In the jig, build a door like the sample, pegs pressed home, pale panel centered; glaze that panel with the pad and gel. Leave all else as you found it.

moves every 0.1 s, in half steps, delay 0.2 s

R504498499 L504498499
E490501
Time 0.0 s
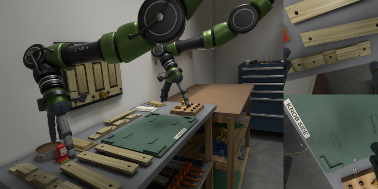C510 R534551462500600500441500581126t500425646i512574647m488574647e601473444 L443552370500600500559500419126t500575645i512426647m488426647e516480366

E465503
L502496500 E431505
E399508
E378509
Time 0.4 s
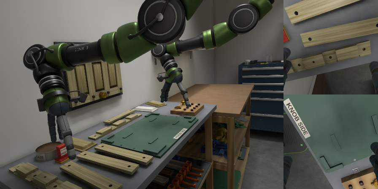C510 R534551462500600500441500581126t500425646i512574647m488574647e601473444 L443552370500600500559500419126t500575645i512426647m488426647e516480366

E374510
E389509
E420506
hold
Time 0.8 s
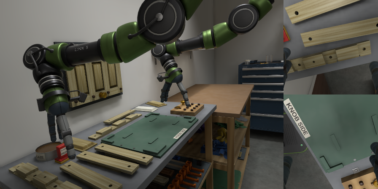C510 R534551462500600500441500581126t500425646i512574647m488574647e601473444 L443552370500600500559500419126t500575645i512426647m488426647e516480366

hold
hold
hold
hold
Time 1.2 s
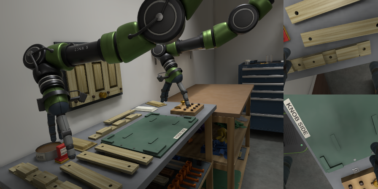C510 R534551462500600500441500581126t500425646i512574647m488574647e601473444 L443552370500600500559500419126t500575645i512426647m488426647e516480366

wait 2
B503500503
B510502513
B521504528
B532507542
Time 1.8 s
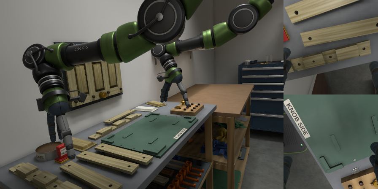C510 R533551462500600500440500580126t500425646i512574647m488574647e600473444 L443551370500600500560500420126t500575645i512426647m488426647e516480366

B541509552
B546511559
B548511562
B547511561
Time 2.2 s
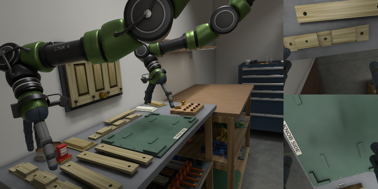C510 R511551459500600500431500572126t500425646i512574647m488574647e583472449 L434551356500600500569500428126t500575645i512426647m488426647e507479361

B542510556
B535509548
B526506536
B516503521
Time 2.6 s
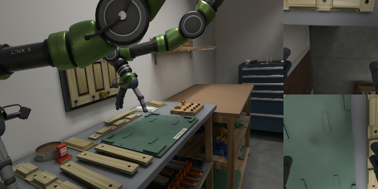C510 R479551448501600500418500558126t500425646i512574647m488574647e550473451 L422552333501600500582500442126t500575645i512426647m488426647e494480351

hold
hold
hold
hold
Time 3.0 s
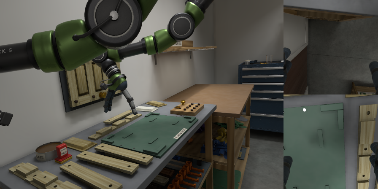C510 R474551445500600500416500555126t500425646i512574647m488574647e544474451 L421552328500600500584500445126t500575645i512426647m488426647e492480349

hold
hold
hold
hold
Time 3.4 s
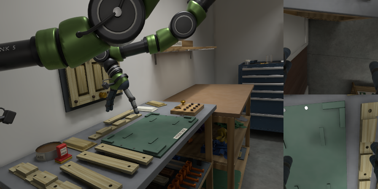C510 R475551445500600500416500555126t500425646i512574647m488574647e543473451 L422551328500600500584500445126t500575645i512426647m488426647e491480349

hold
hold
hold
hold
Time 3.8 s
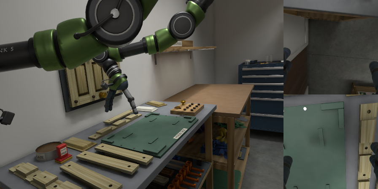C510 R474551446500600500416500555126t500425646i512574647m488574647e543473451 L421551328500600500584500445126t500575645i512426647m488426647e491480349

R493496519507498510500t500506500i500494500m500494500 L503494501510502515500t500493500i500507500m500507500
R484494541513494520500t500512500i500488500m500488500 L506490506520508530500t500488500i500512500m500512500
R481498580520488535500t500511500i500489500m500489500 L510492522523526531500t500488500i500512500m500512500
R488500609524480544500t500511499i500490499m500490499 L512496544515546519500t500489500i500511500m500511500
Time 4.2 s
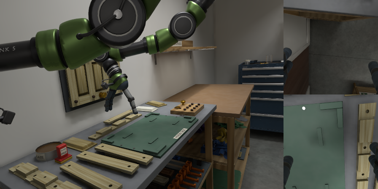C510 R472551448496600503416495554119t500431646i512567647m488567647e545475452 L421551328493600505583508444119t500569646i512433647m488433647e496483348

R515504632524470547500t500511499i500489499m500489499 L510508570499570503500t500489500i500511500m500511500
R542502637520462542500t500511500i500489500m500489500 L508522585487586492500t500489500i500511500m500511500
R578502633514458532500t500512500i500488500m500488500 L506532597477596487500t500489500i500511500m500511500
R602500622509458521500t500513500i500487500m500487500 L507534598473598489500t500489500i500511500m500511500
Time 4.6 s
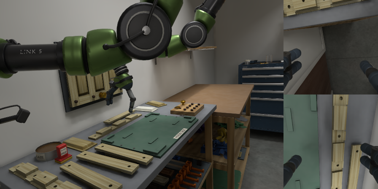C510 R473551469469594513414466538091t500445645i512554646m488554646e560486456 L422552338491599512557515419091t500555646i512447647m488447647e504488353

R617500609505458516500t500512500i500488500m500488500 L510534599481600496500t500489500i500511500m500511500
R625500602505458511500t500512500i500488500m500488500 L513534599492602498500t500489500i500511500m500511500
R633502592503458505500t500512500i500488500m500488500 L514536598498604501500t500489500i500512500m500512500
R636504587501460497500t500510498i500492499m500492499 L512536595501600502500t500496499i500503499m500503499
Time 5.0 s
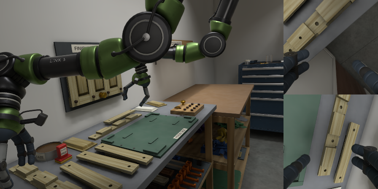C510 R491551489455589506412455513063t500460646i512540647m488540647e582495458 L423559355500600502500502400065t500542646i512459647m488459647e509490361

R638506582500464493500t500502500i500498500m500498500 L510540577503582501500t500483496i500513498m500513498
R639506581501466490500t500507499i500495499m500495499 L504540557503558501500t500498500i500501500m500501500
R639506576503468486500t500518496i500486498m500486498 L504530531503532501500t500485497i500512498m500512498
R639506574504470481500t500504500i500497500m500497500 Lt500503502i500499501m500499501
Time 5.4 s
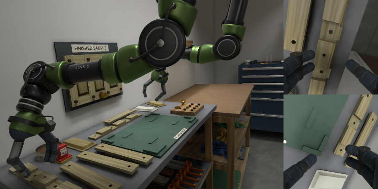C510 R515552504457590496410457493047t500468645i512532646m488532646e595498458 L425566370502600502450503413042t500529644i512470646m488470646e515493364

R641504572505474475500t500494501i500503501m500503501 Lt500503501
R639502574507476471500 L502498499
R639500576509478470500
R635498579509478470500
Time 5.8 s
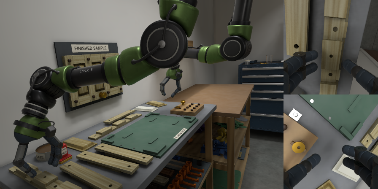C510 R536553516467594492408466478040t500472645i512529646m488529646e600499456 L425568372502600503445503417043t500530645i512470647m488470647e516493364

R633494578512480468500
R626490575513482465500
R607488564512486468500
R581488550510490475500
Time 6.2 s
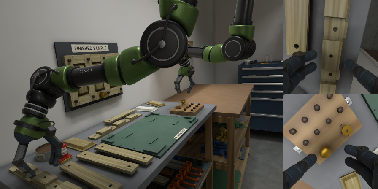C510 R563552531488599495408487463046t500468645i512531647m488531647e603499456 L425568372502600503445503417046t500532645i512469647m488469647e516493364

R546492530507494486500
R520496513
hold
R500500500502500499500
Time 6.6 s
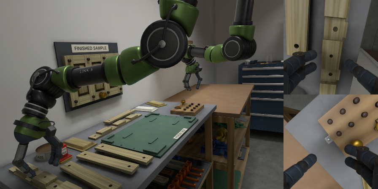C510 R574551538499600499409499459046t500468645i512531647m488531647e604499457 L425568372502600503445503416046t500532645i512469647m488469647e516493364

R500500500
hold
hold
hold
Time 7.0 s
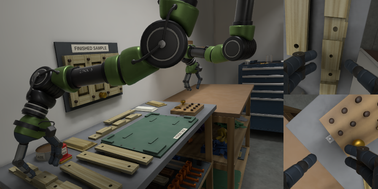C510 R574551538500600500409500458046t500468645i512531647m488531647e604499457 L425568372502600503445503416046t500532645i512469647m488469647e516493364

L503498498
hold
hold
L502498499
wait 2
L500516500
L499536503
L499546503
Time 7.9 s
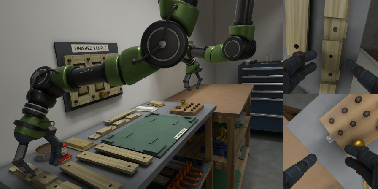C510 R574551538500600500409500459046t500468645i512531647m488531647e604499457 L425568372502600503445503416046t500532645i512469647m488469647e516493364

L499542503498500501500
L500526500
hold
hold
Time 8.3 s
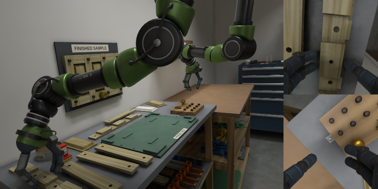C510 R574551538500600500409500459046t500468645i512531647m488531647e604499457 L425576372502600502445503417046t500532645i512469647m488469647e513492365

hold
Lt500496500i500504500m500504500
Lt500488500i500512500m500512500
Lt500488500i500512500m500512500
Lt500492497i500506498m500506498
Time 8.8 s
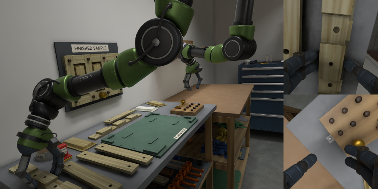C510 R574551538500600500409500459046t500468645i512531647m488531647e604499457 L425576372501600502445503416042t500530645i512471647m488471647e513492365

Lt500480491i500515494m500515494
Lt500467483i500525489m500525489
R502496499500498500500 L502496499t500466483i500528489m500528489
R502490499500484500500 L502486499t500466483i500530488m500530488
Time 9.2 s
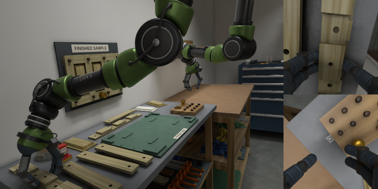C510 R574551538500600500409500459046t500468645i512531647m488531647e604499457 L425576372502600502445503416033t500525644i512475646m488475646e513492365

R502482499500466500500 L503470501500502500500
R503486498500440500500 L507438503
R503494498500422500500 L518412510500508500500
R503504498500408500500 L548400529500520500500
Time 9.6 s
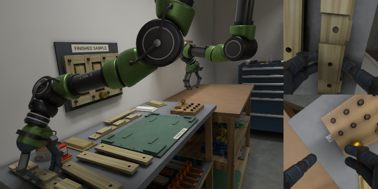C510 R574549538500600500418500443046t500468645i512531647m488531647e605499455 L425572372502600502444503417032t500524644i512475646m488475646e515493365

R504506499501402502500 L579410551500534500500
R504508499501402502500 L609440572500548500500
R504508499501406502500 L626470582500554500500
R503506501503422501500 L634492587501558497500
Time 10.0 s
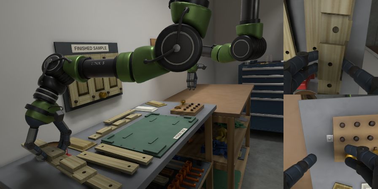C510 R574550537500600499455499411046t500468645i512531647m488531647e609499449 L433558378501600502434502425032t500524644i512475646m488475646e524496364

R503504501503442501500 L634500587501560497500
R500502500503466501500 L634502587502560499500
R500500500500484500500 L635502589502560499500
L635500589502560499500
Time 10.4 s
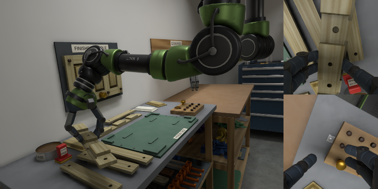C510 R574551538500600500498500400046t500468645i512531647m488531647e612499443 L456555393502600500412502452032t500524644i512475646m488475646e543499359

L635500589502560499500
L635500589502560499500
L635500589502558499500
L635500589502558499500
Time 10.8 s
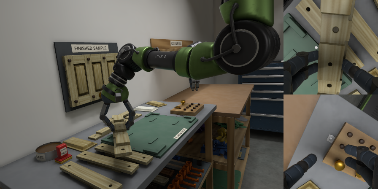C510 R574551538500600500502500400046t500468645i512531647m488531647e612499443 L482555410502600499400502491032t500524644i512475646m488475646e556499348

L635502589501560497500
L635502589501560497500
L633506590501558497500
L624528583502554499500
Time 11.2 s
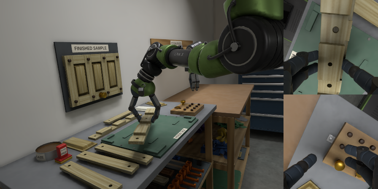C510 R574551538500600500502500400046t500468645i512531647m488531647e612499443 L503555424502600498402502522032t500524644i512475646m488475646e555498343

L609554572503548498500
L574574547503532498500
L541572526502518496500
L515550509
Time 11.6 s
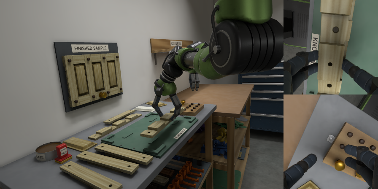C510 R574551538500600500502500400046t500468645i512531647m488531647e612499443 L525563439501600498415502553032t500524644i512475646m488475646e550499345

hold
L503506501
R502498496
hold
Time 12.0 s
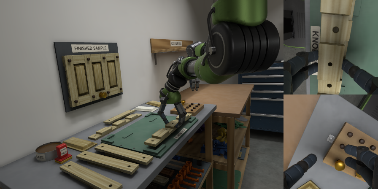C510 R574551538500600500502500400046t500468645i512531647m488531647e612499443 L526569440503600498417503556032t500524644i512475646m488475646e549499347

Lt500467484
L496500501498500501500
L492502503
L494506502497500499500
L498510501
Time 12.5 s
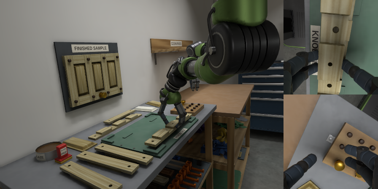C510 R574551538500600500502500400046t500468645i512531647m488531647e612499442 L526569440503600498417503555032t500524644i512475646m488475646e549499347

L502512499
L501510497
L504508495
L506504494
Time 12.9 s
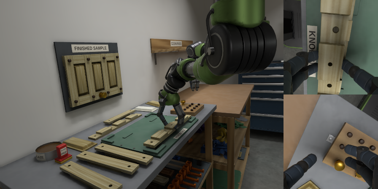C510 R574551538500600500502500400046t500468645i512531647m488531647e612499442 L526571441503600497417504555032t500524644i512475646m488475646e549499349

L507504496
L503504498
L502506499
L499506498
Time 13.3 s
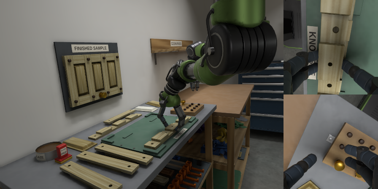C510 R574551538500600500502500400046t500468645i512531647m488531647e612499442 L526573440503600497417504555032t500524644i512475646m488475646e549499348

L499504498
hold
hold
hold
